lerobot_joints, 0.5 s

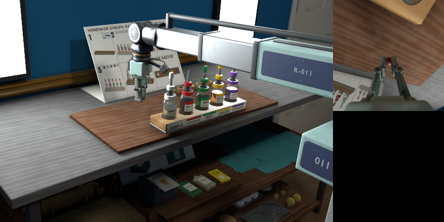R joints 87 87 165 166 0 -87 160, 98 -788 76, 0 0 -100, 92 40 0, 13. Torso joints 655. Base. Camera 900 277 588, -60 -69 -39, -77 64 5
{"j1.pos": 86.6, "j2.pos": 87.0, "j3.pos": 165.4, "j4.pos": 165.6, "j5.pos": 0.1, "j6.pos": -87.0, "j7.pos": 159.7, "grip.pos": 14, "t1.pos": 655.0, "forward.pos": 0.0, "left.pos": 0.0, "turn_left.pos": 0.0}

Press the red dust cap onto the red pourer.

{"j1.pos": 87.0, "j2.pos": 88.9, "j3.pos": 158.6, "j4.pos": 158.8, "j5.pos": 0.0, "j6.pos": -89.1, "j7.pos": 159.3, "grip.pos": 0, "t1.pos": 655.1, "forward.pos": 0.0, "left.pos": 0.0, "turn_left.pos": 0.0}
